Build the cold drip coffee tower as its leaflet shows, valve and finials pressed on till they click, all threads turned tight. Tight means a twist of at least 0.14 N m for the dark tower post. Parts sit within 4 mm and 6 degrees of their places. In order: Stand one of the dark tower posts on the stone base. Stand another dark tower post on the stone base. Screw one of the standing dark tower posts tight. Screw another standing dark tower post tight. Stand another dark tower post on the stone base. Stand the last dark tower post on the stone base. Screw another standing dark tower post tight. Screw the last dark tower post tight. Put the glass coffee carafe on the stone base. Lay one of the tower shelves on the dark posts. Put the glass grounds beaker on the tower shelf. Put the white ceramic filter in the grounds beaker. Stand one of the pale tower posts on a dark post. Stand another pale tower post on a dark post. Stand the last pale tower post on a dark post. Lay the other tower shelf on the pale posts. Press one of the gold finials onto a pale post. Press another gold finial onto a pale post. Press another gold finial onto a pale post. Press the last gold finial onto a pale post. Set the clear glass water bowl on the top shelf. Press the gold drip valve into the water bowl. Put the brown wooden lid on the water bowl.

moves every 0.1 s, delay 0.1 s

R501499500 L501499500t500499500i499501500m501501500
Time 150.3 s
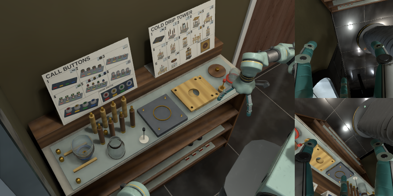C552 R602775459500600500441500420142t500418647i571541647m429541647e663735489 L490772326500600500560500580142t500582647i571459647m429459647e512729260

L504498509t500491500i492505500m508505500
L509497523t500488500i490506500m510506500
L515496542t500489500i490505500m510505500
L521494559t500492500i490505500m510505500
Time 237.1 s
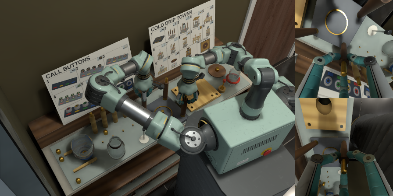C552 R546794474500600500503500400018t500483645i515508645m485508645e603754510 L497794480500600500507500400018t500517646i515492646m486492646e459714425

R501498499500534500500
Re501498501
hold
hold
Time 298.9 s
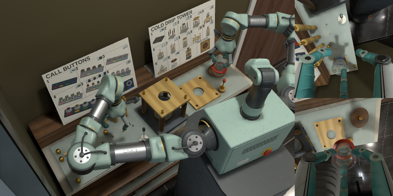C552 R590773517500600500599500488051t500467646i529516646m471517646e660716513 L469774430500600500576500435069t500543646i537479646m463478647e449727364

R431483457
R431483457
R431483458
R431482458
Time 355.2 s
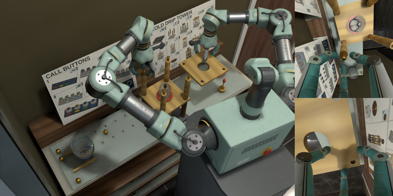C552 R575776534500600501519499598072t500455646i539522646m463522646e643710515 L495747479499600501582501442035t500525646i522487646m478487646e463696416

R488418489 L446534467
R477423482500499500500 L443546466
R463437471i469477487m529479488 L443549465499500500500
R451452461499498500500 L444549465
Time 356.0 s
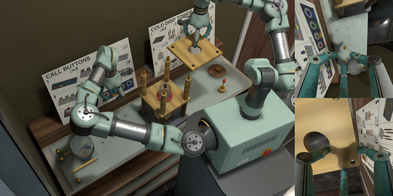C552 R555738518500600500517500599072t500454646i539522646m463522646e623687503 L461770459500600500582500443035t500526646i522487646m478487646e449713390

R437497449500498500500e436504479 L472568481
R440501451499498501500i468476486e438507477 L484574489
R451507459499498501500 L494577495500500500500
R464512469 L499576498
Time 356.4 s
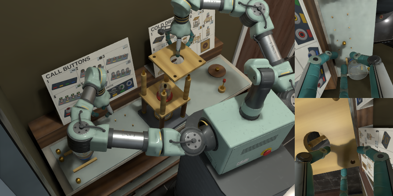C552 R534737502501600501515499599072t500454646i539522646m463521646e604687496 L450791453500600500582500442035t500526646i522487646m478487646e447724382

R480510482 L502566498
R491506491 L503552499
L503532499
L502515499
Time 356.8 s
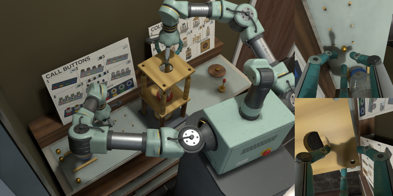C552 R524741495501600500514499599072t500454646i539521646m463521646e594689493 L449814452500600500582499442036t500526646i522487646m478487646e446732385

hold
hold
Rm528479488
hold
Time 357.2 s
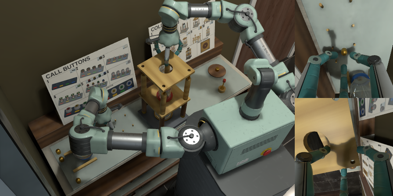C552 R524741495500600500514500599072t500454646i539521646m463521646e594689493 L449818452500600500582500442036t500526646i522487646m478487646e446734386

hold
hold
R504498500
hold
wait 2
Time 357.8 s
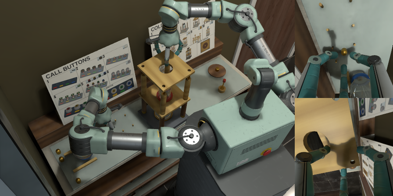C552 R524741495500600500514500599072t500454646i539521646m463521646e595689493 L449818452500600500582500442036t500526646i522487646m478487646e446734386

R502499499499500500500
hold
hold
R503503499498500501500m527479489 L502509499t500498499i498501499m503501499
R504508500 L502519499t500495499i493504498m507504498
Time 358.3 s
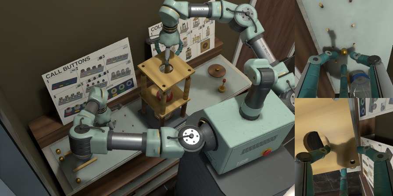C552 R524741495500600500514500599072t500454646i539521646m463521646e595690493 L449818452500600500582500442036t500526646i522487646m478487646e446734386

R504510500498500501500 L502527499t500499500i498501500m502501500
R503509500 L502527500t500496499i495503498m505503498
R502508499 L501519500500500501500t500503501i503498501m497498501
R502510499t500530491i468476485m528480488 L501510499
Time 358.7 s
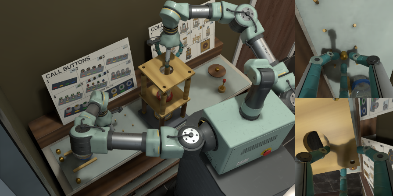C552 R525744495500600499514501599072t500454646i538521646m463520646e596692495 L449825452500600500582500442027t500523646i518489645m482489645e446737388

R502512499 Lt500503501i504498502m496498502
R502514499
R502514499499500500500
R502513499
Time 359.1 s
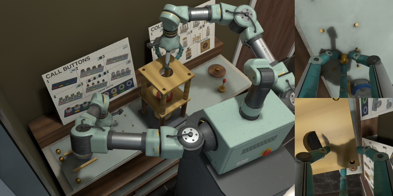C552 R524748495500600499514502599072t500453646i538521646m463520646e596694497 L449828452500600500582500443033t500525646i521488647m479488647e446738388

R502508499t500531491i468475485
R502504499
hold
hold
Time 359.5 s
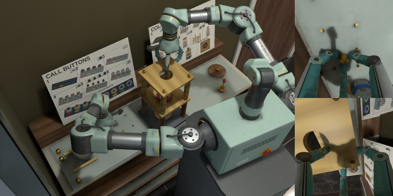C552 R524752495500600498514502599072t500453646i538521646m463520646e596696498 L449828452500600500582500443034t500525646i522488647m479488647e446738388

R502501499500499500500t500524495i474482491m522484493 Lt500496500i496502500m504502500
Rt500508499i491493498m508494499 Lt500488500i489506500m511506500
Rt500499500i501500500m499500500 Li489506500m511506500
Rt500498500i502501500m499501500 Lt500497499i495503498m505503498
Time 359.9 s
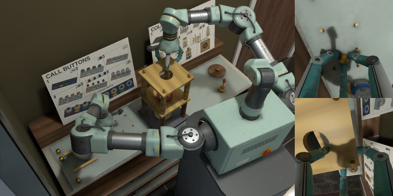C552 R525752495500600499513501599073t500453646i538521646m462520646e596696498 L449828452500600500582500443025t500520647i518490647m482489647e446738388

Rt500497500i502501500m498502500 Lt500489494i485509490m515509490
R501499499t500497500i503501500m497502500 Lt500479487i473516479m527516479
R501490499t500494500i507504500m491506500 Lt500473483i468518473m532518473
R502481499t500497500m493505500 Lt500473482i468518473m532518473
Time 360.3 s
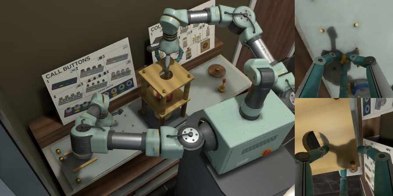C552 R525752495500600498513502599080t500449646i541523646m460522646e596696498 L449828452500600500582500443016t500517646i514492646m486492646e446738388

R502473499i504503500
R502471499m499501500 Li468519473m532519473
R502478499 Lt500474484
R502487499
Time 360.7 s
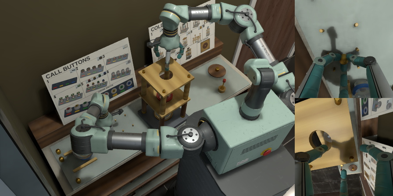C552 R524746495500600498513502599092t500446646i547526646m453527646e596692496 L449828452500600500582500443015t500515645i513492645m487492646e446738388

R502495499500501500500
hold
hold
hold
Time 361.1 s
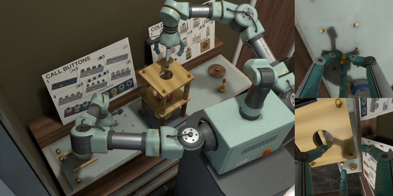C552 R525743495500600498513502599092t500446646i547526646m453527646e595691494 L449828452500600500582500443015t500515645i513492645m487492646e446738388

R510489502t500509500i492496500m508496500 L502484499
R520481505t500512500i489494500m511494500 L501469499
R540486512t500512500i489494500m511494500 L501448500e500479491
R557499517t500512500i490494500m510494500 L502434500e501472491
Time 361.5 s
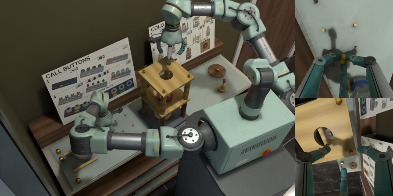C552 R527740496500600498514502599074t500455646i539522646m461523646e597689494 L449823452500600500582500443015t500515645i513492645m487492646e446737387

R569515521t500512500i490495500m510494500 L504424500e502469492
R574526523500501500500t500512500i490495500m510494500 L507421500e503470492
R574531523t500512500i490495500m510494500 L514420500e503473494
R573533522t500511500i491495500m510494500 L522422499e504472499
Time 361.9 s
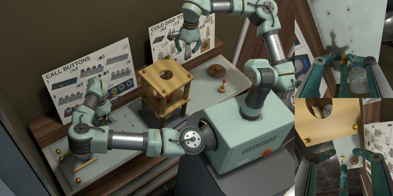C552 R548744503499600498514502599046t500470646i528516646m472516646e616690503 L450800452499600500582501443015t500515645i513492645m487492646e447728383

R572533521t500505500i491495500m506497500 L533426499
R573534521t500504500i497498500m504498500 L543431499
R574534521501500500500i497498500m503498500 L552438500
R574535522501501499500t500505498i496497498m506497498 L559444500
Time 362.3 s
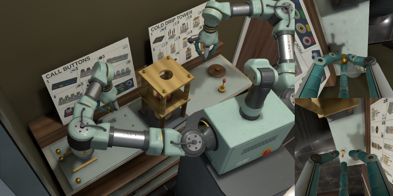C552 R571755510499600499514501599029t500478647i520512646m480512646e639697509 L460777452500600500582501443015t500515645i513492645m487492646e448719382

R571539521t500501500i498499500m502499500 L563448500
R566545520t500504499i495497498m505497498 L565450500
R557554516t500498501i500500501m499501501 L565451500
R547562513 L566452500
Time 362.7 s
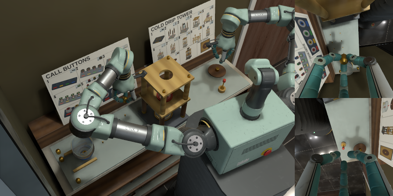C552 R593768517500600500515500599020t500482646i516509645m485509645e661705509 L480761453499600500582501443015t500515645i513492645m487492646e450710388

R534570509 L566452500
R522572506i501501501 L566453500
R512564502m499500500 L566457500i469520473
R505551500 L565465499499501499500e528466538
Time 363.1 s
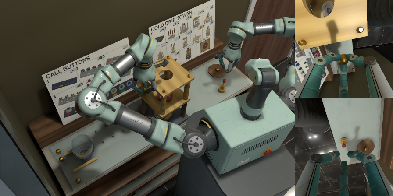C552 R604791520500600499515501599024t500479646i517510646m483510646e672718510 L501746453499600500582501443015t500515645i513492645m487492646e456699398

R502532498 L554484499
L539502498
R500505499 L521509498
L509508498
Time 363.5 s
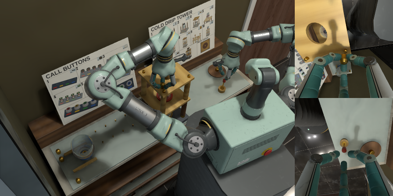C552 R605801520500600499515501599025t500479646i518510647m482510646e672726511 L517741453499600499581500442015t500515645i513492645m487492646e463690409

hold
hold
hold
hold
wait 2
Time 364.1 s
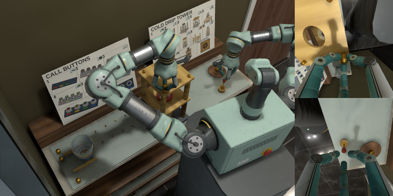C552 R605802520500600499515501599025t500479646i518510647m482510646e672726511 L519743453500600499581500442015t500515645i513492645m487492646e464691411

R498498498 L499499499
hold
hold
hold
hold
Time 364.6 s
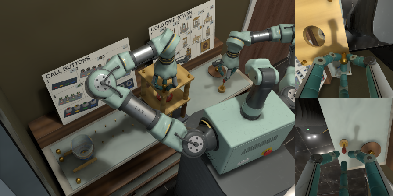C552 R604801520500600499515501599025t500479646i518510647m482510646e672726511 L518743453500600499581500442015t500515645i513492645m487492646e463691411

L500501498
L500504498
L500508498
L501511498
L501513498t500474483m532520472
